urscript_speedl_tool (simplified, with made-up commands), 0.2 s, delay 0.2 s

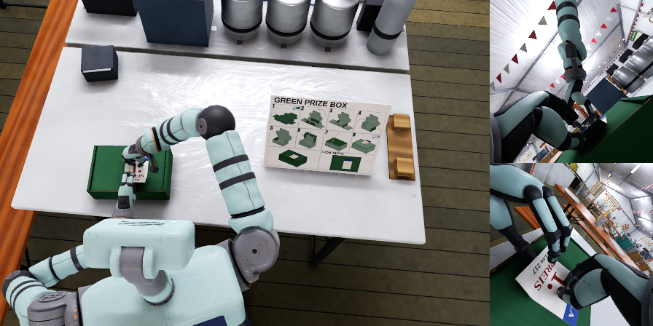R -334 1247 547, 0 100 0, -99 0 14, 8, tips 19 29 103, 18 48 103, 4 51 103. L -334 1224 478, 0 57 82, 5 82 -57, 23, tips 11 -19 105, 18 -55 105, 3 -55 105. Base. Camera 2111, 2 91 40, 100 -2 0

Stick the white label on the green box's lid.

right: speedl(in_tool([0.000, 0.000, 0.000, 0.00, 0.00, 0.00]), a=5)
right: rq_move(200)
right: set_thumb([-0.001, -0.006, 0.001])
right: set_index([0.000, 0.000, 0.000])
right: set_middle([0.000, 0.000, 0.000])
left: speedl(in_tool([0.001, 0.001, 0.004, 0.00, 0.00, 0.00]), a=5)
left: rq_move(194)
left: set_thumb([-0.007, 0.000, 0.004])
left: set_index([0.000, 0.000, 0.000])
left: set_middle([0.000, 0.000, 0.000])
set_base([0.000, 0.000, 0.00])
